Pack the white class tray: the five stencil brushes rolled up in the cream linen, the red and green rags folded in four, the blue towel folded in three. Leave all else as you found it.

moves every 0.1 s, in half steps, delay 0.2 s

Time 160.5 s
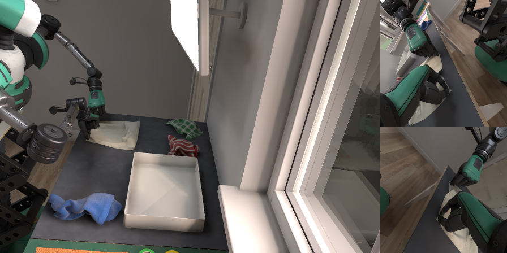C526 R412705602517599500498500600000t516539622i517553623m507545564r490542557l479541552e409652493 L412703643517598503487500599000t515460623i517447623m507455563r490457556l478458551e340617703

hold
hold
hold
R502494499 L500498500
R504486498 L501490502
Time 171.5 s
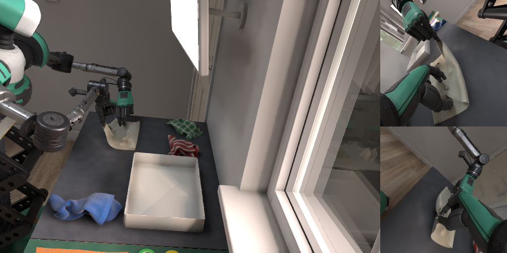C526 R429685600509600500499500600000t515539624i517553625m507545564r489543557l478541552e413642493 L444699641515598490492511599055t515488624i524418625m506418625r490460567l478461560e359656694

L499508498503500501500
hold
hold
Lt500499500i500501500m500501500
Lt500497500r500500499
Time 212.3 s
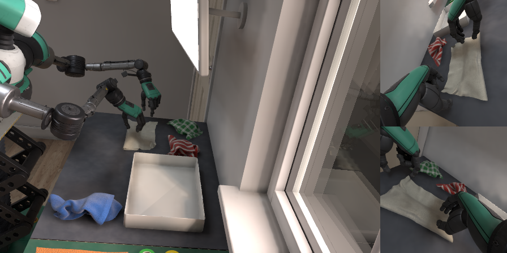C526 R458691609503599510600496508025t515527624i521567625m504567625r487568622l472569609e417644517 L470689655500600501434500576034t514487624i515419625m507457574r490460566l478461559e376657686

R501500482505500502500t500499500i500501500m500501500r500501500l500501500 L482502495495470504500t500501500i500499500
R501502484t500497500i500502500m500503500r500502500l500503500 L482502495494468505500t501503500i500497500
R501502484503500501500t500499500i500501500m500501500l500501500 L482504495494466505500t501501500i500499500
R501502482505500502500t500498500i500502500m500502500r500502500l500502500 L482504495493466503500t500503500i500497500e473488517
R501504482i500501500m500501500l500501500 L481504493493468503500t500501500i500499500
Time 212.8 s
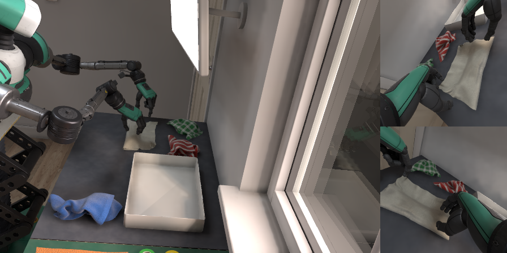C526 R459691604502599514600497508031t515524624i521570625m504570625r487570622l472573609e416645511 L466690654496600495416500554038t515489624i515417625m507457574r490460566l478461559e369656690

R501504484503500501500t500498500i500502500m500501500r500502500l500502500 L481504493493468503500t500503500i500498500
R501504484503500501500i500501500r500501500l500501500 L482506495493468503500t500501500
R500502487503498503500i500501500m500501500r500501500l500501500 L482506495493470503500t500503500i500497500
R500502487503500503500 L484506494494470501500t500501500i500499500
R500502487503500501500t501499500i500501500m500502500r500501500l500501500 L484506494494472501500t500503500i500498500
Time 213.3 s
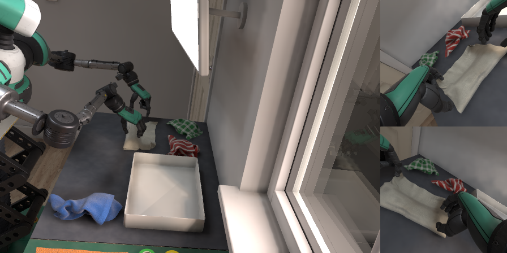C526 R459692600500599517600498508036t514522624i521572625m504572625r487573622l472575609e415646506 L461691652496599487403500526042t515493624i515414625m507457574r490460566l478461559e361654694

R501502488503500501500m500501500 L485504496494474501500t500502500
R500502491503500501500t500498500i500501500m500501500r500501500l500502500 L488502497494478501500t500503500i500498500
R500502491503500501500i500501500r500501500 L488502497496482502500i500498500
R501502493t500499500 L492502497498488501500t500501500
hold
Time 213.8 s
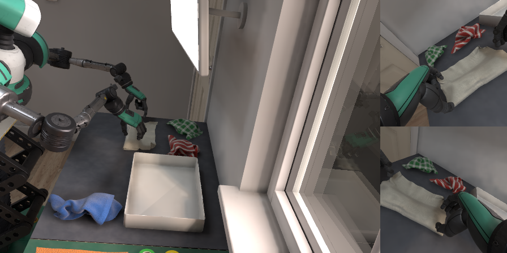C526 R459693597499598520600500508038t515520624i521573625m504574625r487574622l472576609e414647502 L458693651500598480400500501047t515496624i515411625m507457574r490460566l478461559e356652696

hold
hold
Rt500498501i499503501m500499499
Rt500490502i498512502m500486491r500492496l501497499
Rt500480501i496522500m501473473r501474482l504481494
Rt500474498i495523498m502474463r502467462l507464476
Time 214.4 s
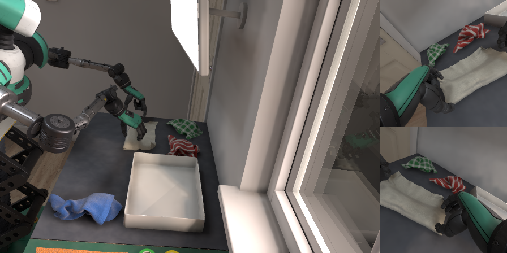C526 R460693596498598520600500508042t515518625i521577626m504573624r487574622l472577609e414647501 L457693650501598479400500495048t515497624i515410625m507457574r490460566l478461559e355652697

Rt500479497i496518497m501488466r502478457l506468459
Rm501496478r501492470l502485461
Rl500498479
Rm500499495l501500494
Rt500501500i500499500r500501495l501501496
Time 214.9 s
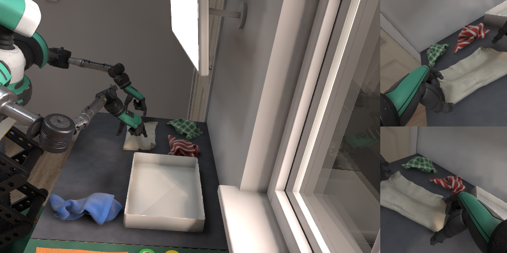C526 R460693596498598520600500508070t515488623i515604624m506544578r490540572l479538565e414647501 L457693650501598479400500495048t515497624i515410625m507457574r490460566l478461559e355652697

Rt500502501i500497501l500501497 L499502498
R499502498t500504501i500499500r500500498l500500498
R499504498i500501500r500500499 L498502501
R498506501t500504501 L498504501
R498506501t500503501i500501500 L500504500
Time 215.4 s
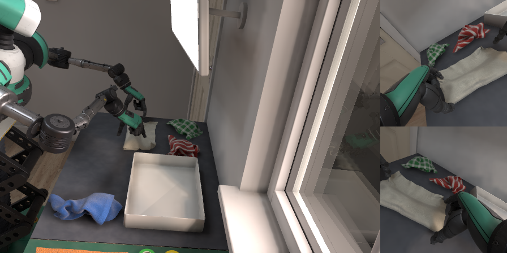C526 R460693596498598520600500508065t515491624i515599626m506543575r490540567l479539560e414647501 L457693650501598479400500495048t515497624i515410625m507457574r490460566l478461559e355652697

R500506500t500507501i500495501m500500498r500501498l500501499 L500504500
R502506499t500503500i500498500m501500500r500500499l500501500 L500504500
R500506500t500503499i500500499 L500504500
R498506501t500502499i500503498m500500501r500500501l500500501 L500504500
R498504501t500504500i500502499 L498504501
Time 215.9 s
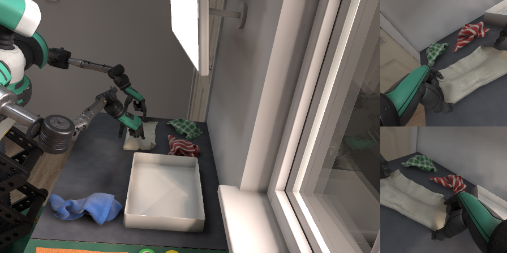C526 R460695596498598520600500508056t515498625i515594627m506543574r490540566l479540559e413648501 L457695650501598479400500495048t515497624i515410625m507457574r490460566l478461559e355652697

R500504500t500505500i500497498
R500504500i500505499m500500499r500500499l501500499 L499502498
Rt500501500i500508498m500501500r500500499l501500500
Rt500501500i500502499m500501500
Rt499500500i500494499m500500501
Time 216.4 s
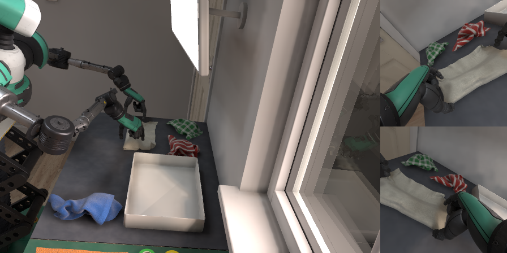C526 R460697596498598520600500508051t515503624i515596627m506543574r490540566l479539559e413649501 L456696650501598479400500495048t515497624i515410625m507457574r490460566l478461559e355653697

Rt500502500i500501500m500499500
Rt500507500i500501499m500499498r500500499l500500499
Rt501500500i500502499m500500499r500500501l500499500
Rt500498500i500499499r500500501
R500502500t500496500i500499499m500500501 L500500500
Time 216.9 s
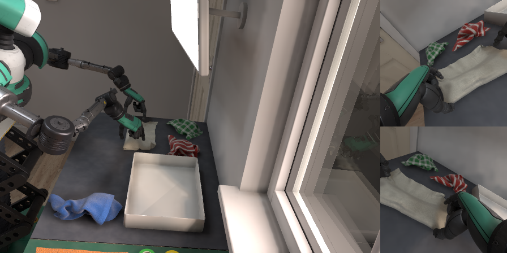C526 R460697596498598520600500508047t515507624i515595626m506543573r490540565l479539559e413649501 L457696650501598479400500495048t515497624i515410625m507457574r490460566l478461559e355653696

R498510501i500497500m500500501e500498500 L497510499
R496520502501500497500t500501500i500499500e500502500 L495522498499500498500
R498526501t500507500i500494501m500500499r500500499l500501499 L495526498
R498526501t500499500i500499500m500501500l500501500 L497524497501500497500
R499520503t500502500i500497500m500500499 L499518498
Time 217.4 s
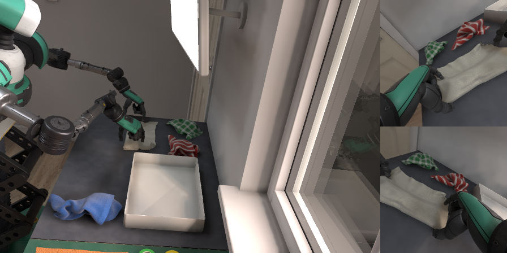C526 R459700597499598521600499508048t515504624i515592626m506543574r490540566l479539560e413649501 L456699650501598479400500495048t515497624i515410625m507457574r490460566l478461559e354653696

R500514500499500498500t500496500i500501499m500500501 L499514498
R500510500 L498510501
R500508500r500500501 L498508501
hold
hold
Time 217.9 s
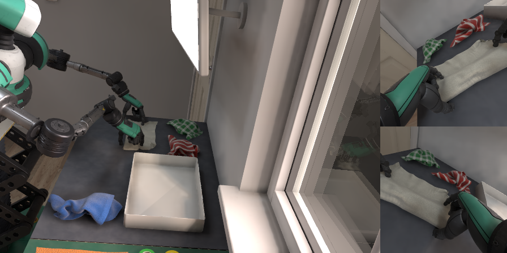C526 R459704597500598521600498508048t515504625i515590625m506544574r490540566l478540560e412651501 L456703650502598479400502495048t515497624i515410625m507457574r490460566l478461559e353655696

R500502500
Rt500502500i500498500 L500504500t499498500i500502500
Rt500504500i500494500m500500499r500500499 Lt500495500i501505500
Rt500511500i500487500m500500497r500500497l501500498 Lt500487500i501513500m500500497r500500497l501500498
Rt500501500i499500500m501500500r500500499l500499500 Lt500478499i501520499
Rt499501500i499502500m500500501r500500501 Lt499498500i499498500m500500501r500500501l500500501
Ri500504500l500500501 Lt499503500i499492500r500500502
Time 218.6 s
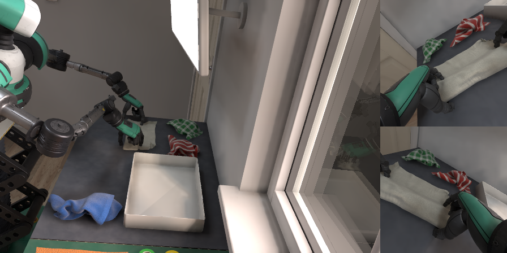C526 R459705597500598521600498508042t516506625i515584625m506544573r490540565l479540559e412652502 L456703650502598479400501495043t516494624i515416626m507457573r490460565l479461559e353655696

Lt499509500i500489500
Lt499509500i500496500
Lt499509500
hold
Rt499502500i500498500 Lt499501500i500502500
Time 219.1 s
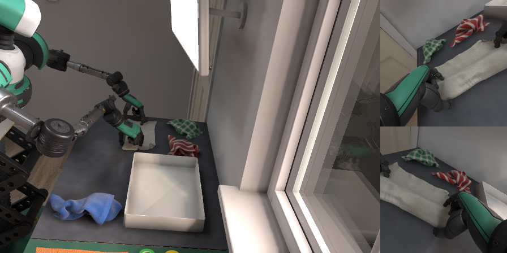C526 R459705597500598521600498508042t516507625i515586625m506544574r490540566l478539560e412652502 L456703650502598479400501495039t516490624i515414625m507457574r490460566l478461560e354655696

Rt499507500i500492500m500500499r500500499 Lt499494500i500504500l501500499
Rt500516499i501484499m500500497r500500497l501500497 Lt500486499i501512499m500500497r500499498l501500498
Rt501521498i502480498 Lt501477498i502518498r500500497l501500497
Rt500515498i501488498m500500498r500500498 Lt501479498i502516498m500500497r500500497
Rt500503500i500499500l501500500 Lt499506501i499492501m500500503r500500502l500500502
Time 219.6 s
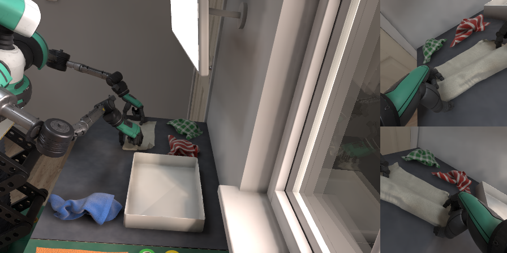C526 R459705597500598521600498508032t515513624i515577625m506544573r490540565l479539559e412652502 L456703650502598479400501495037t515490624i515420625m507457573r490460565l479461559e353655696

Rt499491501i499510501m500500502r500500502l500500502 Lt498516501r500500502l500500502
Rt499485502i498515502 Lt498519501r500500502
Rt499486501i499512501m500500502r500500502l500500502 Lt498515500r500500501l500500501
Rt499489500m500500502
Rt499491500r500500501
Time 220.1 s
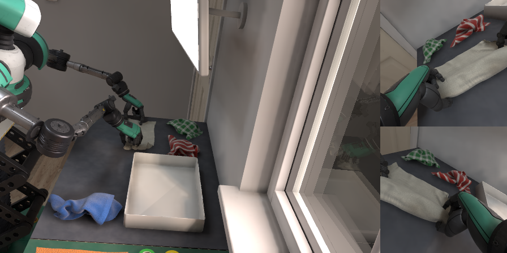C526 R459705597500598521600498508024t516520624i515575625m506544573r490540565l479539559e412652501 L456703650502598479400501495033t515486624i515419626m507457574r490460565l479461559e354655696

hold
Rt500497500i500498500 Lt499500500i500502500
Rt500499500 Lt500496500
Rt500501500 L499504498t500495500
Rt500502500 Lt500495500
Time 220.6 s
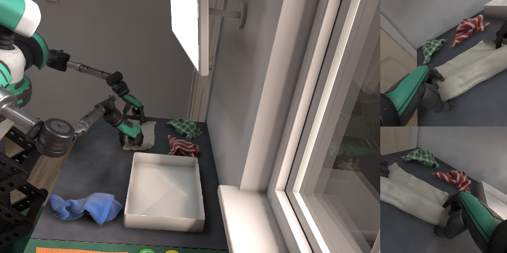C526 R459705597500598521600498508037t515510624i515581625m506544575r490540566l479539560e412652502 L456703650502598479400501495040t515493624i515420626m507456575r490460566l479461560e354655696

Rt500502500 Lt500495500
Rt500502500
Rt500503500 Li500504499
Lt501488499i501512498m500500497r500500498l500500498
Rt500504500 Lt502479498i502519497r500500497l501500497
Rt500504500 Lt500497500i500495501m499500500r500500501l500500501
Rt500505500 Ll500500502
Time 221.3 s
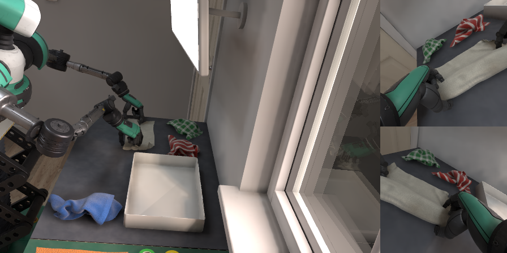C526 R459705597500598521600498508035t515511624i515580625m506544575r490540566l479539560e412652502 L456703649502598479400501495028t515485624i516429624m507456573r490460565l479461559e354655696

Lt499510501m500500502
Lt499509501
Rt500503500 L498504501i500498500
Lt499507501
hold
Rt500503500i500498500 Lt499500500i500502500
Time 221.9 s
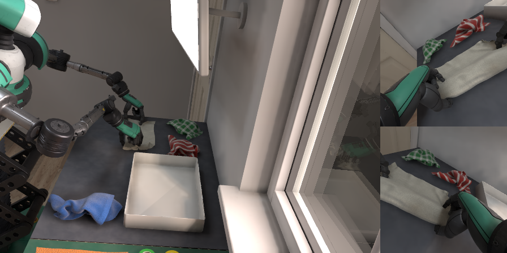C526 R459705597500598521600498508032t515514624i515580625m506544575r490540566l479539560e412652501 L456703649502598479400502495033t516487625i515420626m506457574r490460566l479461560e354655696

Rt500508499i500492499m500500499r500500499l500500499 Lt500492499i500507499m500500499r500500499l500500499
Rt501517498i502484498m500500497r500500497l500500497 Lt500484498i501515498m500500497r500500497l501500497
Rt501520496i502481496 Lt501477496i502519496
Rt501512498i501489498m500500497r500500497l501501497 Lt500483497i501512498m500500497r500500497l501499497
Rt499500501i499500501m500500497r500500497 Lt500493499i500504500m500500497r500500497l501500497
Rt499494502i499506502m500500497r500500497l500501498 Lt499501501i499499501m500500497r500500497l500500498
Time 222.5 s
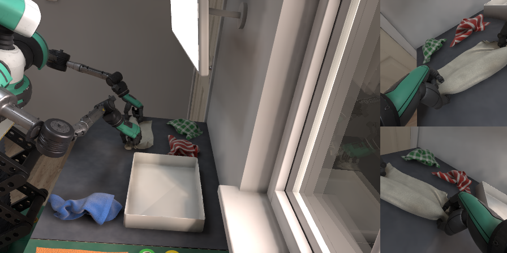C526 R459705597500598521600498508005t516532622i517562623m506544572r490540563l479539557e412652502 L456703649502598479400501495007t516469622i517438623m506457571r490460564l479461557e354655696

Rl500500498 Lt499503501i499497501l500500498
Rt499495501i499504501m500499500r500501500l501500500 Lt499506501i499495501m500501500r499500500l500499500
Rt500493501i499507501m500500502r500500502l501499503 Lt499511502i499490502m500500502r499500503l500500503
Rt500491501i499508501m500501504r499501504l500499504 Lt499514502i499489501r500500504
Rt500491501i500507501m500501504r499501504l500499504 L500502500t499513502i499490501m500500502r500499503
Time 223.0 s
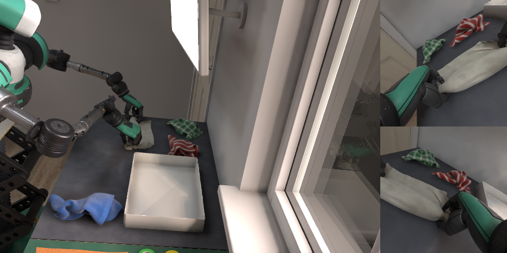C526 R459705597500598521600498508013t515527624i516567625m506543569r490540561l479540555e412652502 L456703649502598479400501495007t516469622i516435624m507457569r490460561l479460555e353655696

Rt500493500r500500502l500500502 Lt500511501i500494500m500500504r500500502l500500502
Rt500494500i500501500m500500502r500500502l500500501 Lt500509500i500498500m500500504r500500502
Rl500500501 Lt499509500
Rt499500500i500497499r500500501 Lt499503501i500502500l500500501
Rt500507500i501493499m500500499r500500499l500500499 Lt499495500i500504500
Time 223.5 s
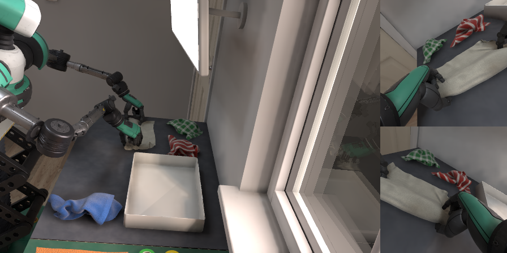C526 R459705597500598521600498508026t515518624i515575626m506544574r490540565l479539559e412652502 L456703649502598479400501495025t516481624i515424625m506457574r490460566l478461559e354655696

Rt500511499i501489499m500500497r500500497l501500497 Lt500486498i501511498m500500497r500500498l501500498
Rt501515497i501487497m500500497 Lt501479496i502517496r500500497
R501500502t499499500i499503500m500500502r500500502l500500501 Lt501479495i502517496m500500497r500500497l501500497
Rt499499501i499501501m500500502r500500502 Lt501487497m500500497r500500497l501500498
Rt500502500i500497500m500500499r500500499l500501499 Lt500498501i500501501m500500497r500500497l500500498
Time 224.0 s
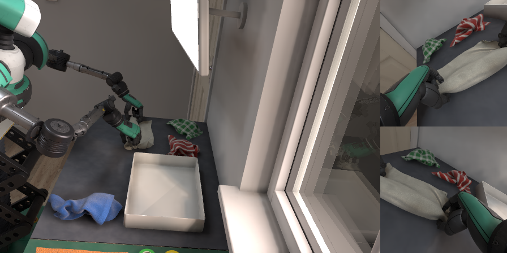C526 R459705597500598521600498508008t516530623i516563623m506544571r490540563l479539557e412652501 L456703649502598479400501495003t516466622i517439622m507457571r490460564l479461557e354655696

Rt500506499m500500497r500500497 Lt499505502i499495502l500500498
Rt500506499i500494499m500500497r500500497l501501497 Lt499507502i499494502m499500500r500499500l501500500
Rt500502500i500498500m500500497r500500497l501501498 Lt499510502i498492502m500500502r500500502l500500502
Rt500499501i500500501m500500497r500500497l500500498 Lt499511502i498492502
R500500500r500501498l500500498 Lt500510502i499493501m500500502r500500502
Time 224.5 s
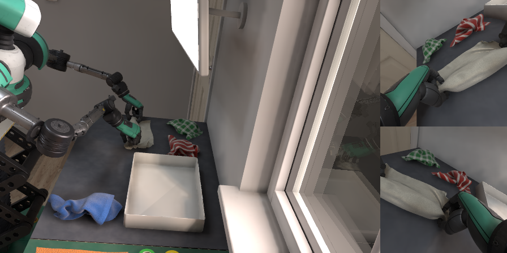C526 R459705597500598521600498508005t516532623i516561624m507544570r490540562l479540556e412652502 L456703649502598479400501495002t516465622i516438624m506457569r490460561l479460555e354655696

Rl500500499 Lt500509502i500494501m500500502r500500502l500500502
Rm500500501r500501501l500500501 Lt500505502i500498501m500500502r500500502
Rt500499500i499502500m500500502r500500502 L499504498t500498500i500503500m500500503r500500502l500500502
Rt500497501i499504501m500501503r500499504l500500502 Lt500491498i501510498m500499500r500499499l501500500
Rt500496501i499505501m500501504r500499505 Lt501485496i502515496m500500497r500500497l501500497
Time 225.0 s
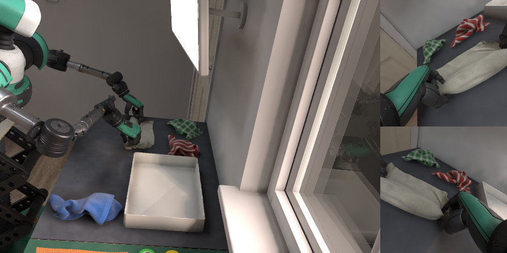C526 R459705597500598521600498508007t515531624i516561625m507544568r490541560l478540555e412652502 L456703649503598479400502495014t515473624i515430626m507457572r490460565l479461558e354655696

Rm500500502r500499503l500500502 Lt501490498i501508498
Rt500497500m500500502r500500502 Lt500498500i500501500m500500497r500500497
Rm499500502l500500502 Lt499504502i499496502m500500497r500500497l500500498
Rt499497500l501499502 Li499496502m500500497
Rt499500500i500498499m500499502 Li499497501m500500498r499499499
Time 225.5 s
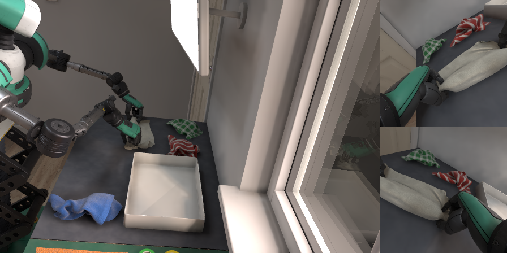C526 R459705597500598521600498508013t515527624i515567626m507544572r490540566l478540557e412652502 L456703649502598479400501495000t516462622i517442623m507456569r491460561l479461556e354655696

Rt500506499i501493498m500499500r500500499 Lt499504501m500500501r499499501l500500501
Rt500509498i501491498m500500497r500500497l500500497 Lt499506501i499496500m500499504r500500502l500500503
Rt501509498i501492498m500500497 Lt499507502i499496501m500500504l500501504
Rm500500497r500500497l501500497 Lt500504501m499500506r500500505l500500504
Rt500504499i500496499m500500497r500500497l501501498 Lt500498500i500504500m499500503r500500504l500500502
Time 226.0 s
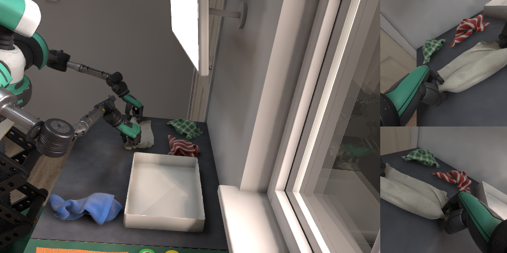C526 R459705597500598521600498508003t515533623i516559624m506544572r490540564l479540557e412652502 L456703649503598479400502495003t515465623i515437625m507456570r490460562l479461556e354655696

Rt500504499m500500497r500500497l501501498 Lt501492498i502510498m500500499r500499500l500499499
Ri500497499m500500497r500500497l500500498 Lt501490497i502511496m500500497r500500497l501500497
Rt500504499i500496499m500500497r500500497l500500498 L500502500t500491497i501509497m500500497l501499497
Rt500504499m500500497l500500498 Lt501492498i501507498m500500497r500500497l501499498
Rt500505499i500496499m500500497r500501498l500501498 Lt501488496i502511496m500500497r500500497l500500498
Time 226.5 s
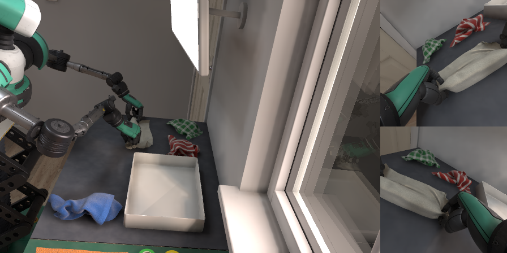C526 R459705597500598521600498508000t516538622i517555623m506544567r491540560l479540554e412652502 L456703649502598479400501495000t516460622i517444623m506456571r490460563l479460557e354655696

Rt501506499i501495499 Lt501486495i502513495m500500497l500500498
Ri501494498m500501498 Lt501485494i502514494m500500497r500500497l500500498
Rt500507498i501493498r499501499l500501499 Li502515494m500500497l500499498
Rt500509497i501492497m500501499 Lm500500497r500499498l500499498
Rr499501499 Lt501491497i502509497r499499498l500499498
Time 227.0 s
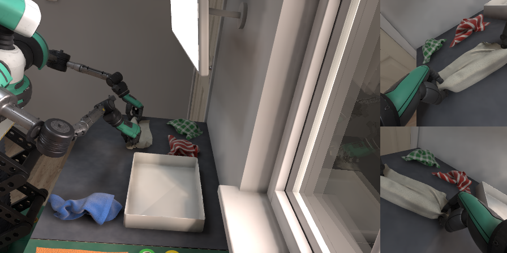C526 R459705597500598521600498508000t516538623i517554623m506544563r491541557l479541551e412652502 L456703649502598479400501495000t516459622i516444624m506456566r491460559l479460553e354655696

Rt501510497i502491497r500502499 Lt500496499i500504499m500499498
Li501505499r500499499
Rt501511496i502490496 Lt500494498i501506498r500498499
Ri501489496 Lt501491497i502508497
Rt500512496 Lt501489496i502511496
Ri502488495 Lt501487495i502512495
R500500500t501514495i502487495 Lt501484494i502515494
R500498500t501515495 L502498499t501483493i502516493
R501494502i502486494 L502494499
R499490503t502516494 L500490500t501486495i502514495
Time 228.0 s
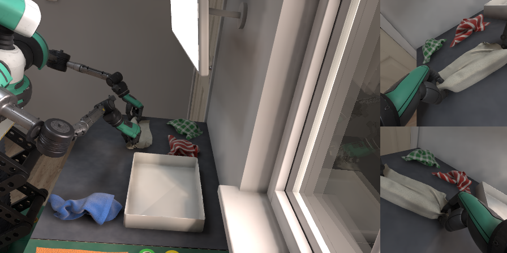C526 R459705597500598521600498508000t516538623i517554624m506545563r490543556l478542551e412652502 L456703649502598479400501495000t516459623i517444624m506455563r490457556l478458551e354655696

R498488501i503485494 L500488500t500493498i501508498
R500488500t502517493i503484493 L499486498t500495498i501506498
R500488500 L501486497t500494498i501507498
R500486500t501518493i502483493 L502486499
R500484500 L500484500
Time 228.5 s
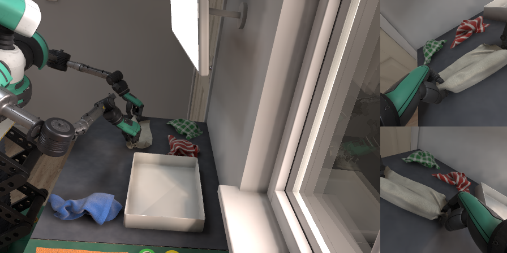C526 R459702597500598521600498508000t516539623i517554624m506545563r490543556l478542551e413651502 L456701649502598479400501495000t515460623i516444625m506455563r490457556l478458551e354655696

R500484500t502519492i503483492 L500482500
R500482500i504482492 L499482498
R500480500501502497500 L499480498499500498500
R497478499 L498478501
R497478499 L498478501501500497500
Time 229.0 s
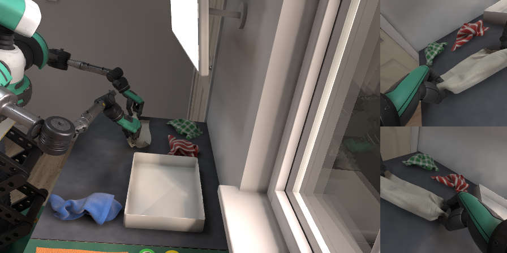C526 R459698598500598521600498508000t515539623i518553624m506545563r490543556l478542551e413650502 L456697649502598479400501495000t515460623i516444625m506455563r490457556l478458551e354653696

R500480500501500497500e504486498 L500480500500500496500
R500482500500502496500 L500482500
R499484498 L500484500499500498500
R498490501
hold
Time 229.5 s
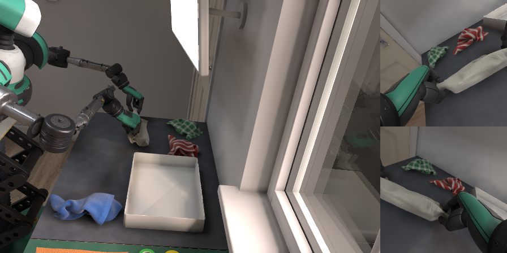C526 R459693597504598521600495507000t514539623i516553624m506545563r490543556l478542551e414647501 L456692649505598479400504495000t515460623i516444625m506455563r490457556l478458551e354651697

hold
hold
hold
R503488497499500498500 L502488499501500497500
R506478495500500496500 L505476496502500495500
